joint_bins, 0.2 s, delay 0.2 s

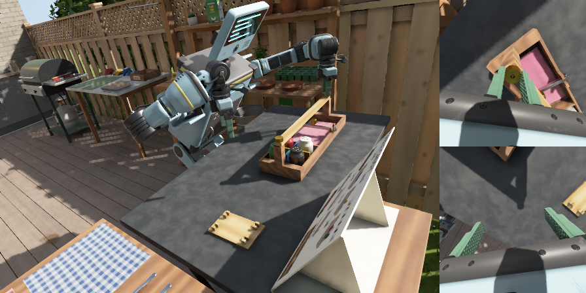R joints 144 69 -79 122 113 -111 8, 388 -329 1014, 0 -1 -100, 77 -64 1, 110. L joints 136 43 -86 94 100 -102 93, 541 240 964, -1 0 -100, 65 -76 -1, 27. Torso joints 312. Base. Camera 990 -1010 1425, -61 64 -47, 77 62 -17

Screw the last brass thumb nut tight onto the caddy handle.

128 128 128 128 128 128 128 254 126 128 130 128 127 127 104 54 128 128 128 128
